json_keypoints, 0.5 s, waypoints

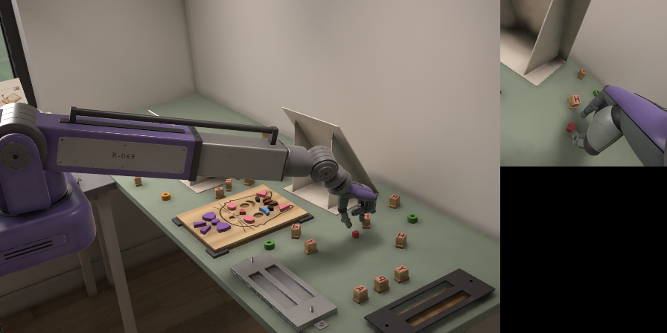R 779 -89 51, 0 0 -100, 99 11 0, 11, tips 15 26 122, 15 69 123, 7 36 87, -8 32 78, -18 32 70. Base. Camera -32 -1277 883, 37 83 -42, 89 -45 -9
{"arm": {"points": [778.8, -89.8, 171.3, 763.5, -90.8, 51.3, 794.3, -87.5, 51.4], "thumb": [15.2, 26.4, 121.8], "index": [15.3, 68.6, 123.0], "middle": [6.7, 36.2, 86.8], "ring": [-8.3, 31.7, 78.2], "little": [-18.3, 32.3, 70.4]}, "base": [0.0, 0.0, 0.000]}

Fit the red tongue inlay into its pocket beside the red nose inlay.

{"arm": {"points": [777.7, -88.3, 139.7, 762.5, -89.5, 19.7, 793.5, -86.2, 19.7], "thumb": [15.3, 26.3, 121.9], "index": [15.3, 68.4, 123.1], "middle": [6.7, 36.2, 86.9], "ring": [-8.3, 31.7, 77.7], "little": [-18.1, 32.4, 70.8]}, "base": [0.0, 0.1, 0.000]}
